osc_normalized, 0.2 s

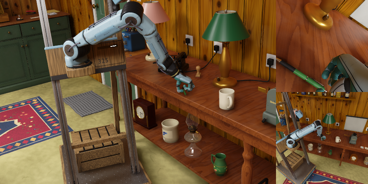R 391 524 773, 0 0 -100, 24 97 0, 12, tips 17 28 106, 18 66 107, 6 43 74, -10 40 66, -21 39 59. Camera 2133 -205 1576, -90 23 -38, 28 96 -8

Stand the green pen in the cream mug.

[0.000, -0.003, -0.033, 0.000, 0.000, 0.000, 0.76, 0.000, 0.000, 0.000, 0.000, 0.000, 0.000, 0.000, 0.000, 0.000, 0.000, 0.000, 0.000, 0.000, 0.000, 0.000]
